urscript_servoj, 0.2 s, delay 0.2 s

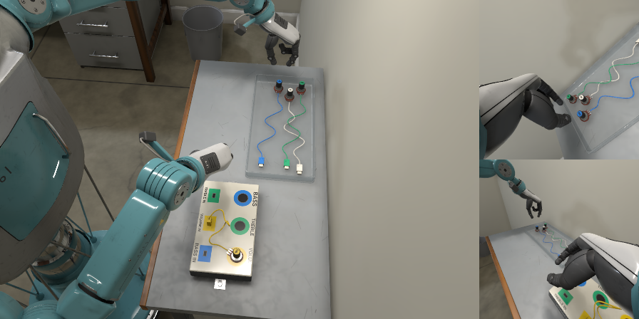R joints 60 7 -66 93 55 -58 48, 423 161 140, -34 46 -82, 81 59 0, 13, tips 15 27 124, 15 67 125, 7 44 74. L joints 36 69 -28 81 67 -55 9, 523 536 105, 0 0 -100, -99 -11 0, 13, tips 15 -27 125, 15 -67 126, 7 -43 74. Torso joints 344. Base. Camera 605 -290 839, -13 55 -83, 97 23 0
servoj([1.0465, 0.1243, -1.1536, 1.6198, 0.9517, -1.0091, 0.8422]) # right
rq_move(220) # right
set_thumb([0.015, 0.027, 0.124]) # right
set_index([0.015, 0.067, 0.125]) # right
set_middle([0.007, 0.044, 0.074]) # right
servoj([0.6276, 1.2046, -0.4808, 1.4096, 1.1628, -0.9534, 0.1496]) # left
rq_move(220) # left
set_thumb([0.015, -0.027, 0.125]) # left
set_index([0.015, -0.067, 0.126]) # left
set_middle([0.007, -0.043, 0.074]) # left
set_torso([0.344])
set_base([0.000, 0.000, 0.0000])

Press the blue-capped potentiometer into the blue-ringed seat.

servoj([1.0467, 0.1247, -1.1534, 1.6206, 0.9517, -1.0096, 0.8428]) # right
set_index([0.015, 0.066, 0.125]) # right
servoj([0.5674, 1.1308, -0.5495, 1.3501, 1.0720, -0.8098, 0.2030]) # left
rq_move(221) # left
set_index([0.015, -0.066, 0.125]) # left
set_base([0.000, 0.000, -0.0002])
